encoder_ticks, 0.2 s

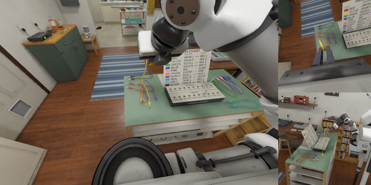R joints 92 102 -29 132 111 -97 50, 541 -92 1189, 66 0 -75, 1 -100 1, 13. Torso joints 566. Base. Camera 248 -10 1356, 66 -8 -75, -12 -99 0
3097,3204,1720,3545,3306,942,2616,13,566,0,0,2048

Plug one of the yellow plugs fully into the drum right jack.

3097,3204,1720,3545,3306,942,2616,0,566,0,0,2048
